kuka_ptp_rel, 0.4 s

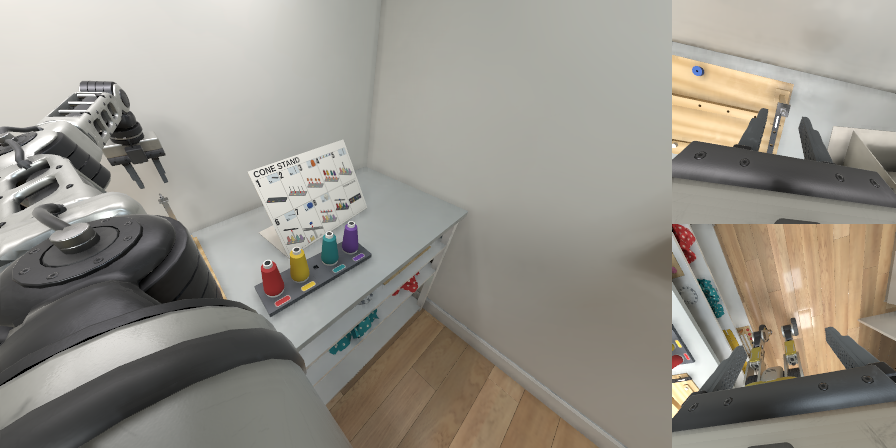R joints 125 42 -98 108 -60 97 -114, 374 -152 391, 0 0 -100, 0 -100 0, 110. L joints 91 105 -74 37 73 -91 19, 75 824 265, 0 18 -98, 100 -2 0, 44. Torso joints 447. Base. Head 49 38. Camera 96 65 552, 51 60 -62, 76 -65 0

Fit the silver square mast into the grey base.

R: PTP_REL {A1 -0.02, A2 0.07, A3 -0.01, A4 0.01, A5 -0.02, A6 -0.01, A7 -0.05}
L: PTP_REL {A1 4.67, A2 1.55, A3 -13.83, A4 1.98, A5 6.61, A6 6.38, A7 1.30}
L: GRIP(32.0)
